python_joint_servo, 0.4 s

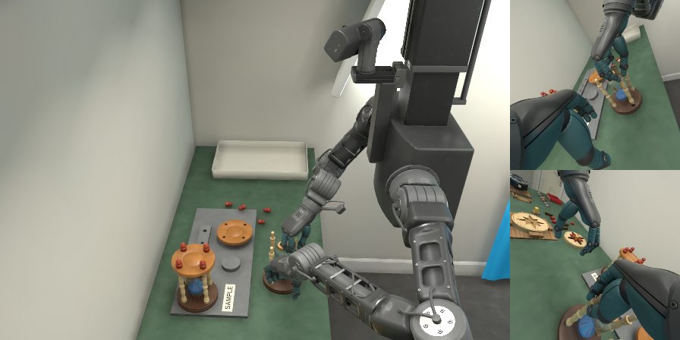R joints 26 20 -68 132 7 -91 44, 317 62 170, 2 4 -100, 84 54 4, 7, tips 15 35 124, 24 56 126, 6 59 125, -10 43 56. L joints 1 85 -24 139 71 -41 -4, 347 218 176, 0 -1 -100, -57 82 -1, 66, tips 15 -7 124, 21 -87 126, 4 -88 125, -12 -88 122. Torso joints 456. Base. Camera 373 1136 1184, 5 -83 -56, -100 -5 -1
right.servo_j([0.447, 0.343, -1.178, 2.312, 0.121, -1.596, 0.768])
right.gripper.move(0.007)
right.move_thumb(0.015, 0.035, 0.124)
right.move_index(0.024, 0.056, 0.126)
right.move_middle(0.006, 0.059, 0.125)
right.move_ring(-0.010, 0.043, 0.056)
left.servo_j([0.016, 1.481, -0.426, 2.433, 1.242, -0.724, -0.065])
left.gripper.move(0.066)
left.move_thumb(0.015, -0.007, 0.124)
left.move_index(0.021, -0.087, 0.126)
left.move_middle(0.004, -0.088, 0.125)
left.move_ring(-0.012, -0.088, 0.122)
torso.move(0.456)
base.move(0.000, 0.000, 0.000)

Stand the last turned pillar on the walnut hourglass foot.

right.servo_j([0.446, 0.342, -1.177, 2.307, 0.123, -1.593, 0.768])
right.gripper.move(0.000)
right.move_thumb(0.016, 0.052, 0.118)
right.move_index(0.022, 0.047, 0.123)
right.move_middle(0.006, 0.051, 0.121)
right.move_ring(-0.010, 0.042, 0.056)
left.servo_j([0.016, 1.481, -0.426, 2.434, 1.242, -0.724, -0.064])
left.move_thumb(0.015, -0.006, 0.124)
left.move_index(0.022, -0.087, 0.125)
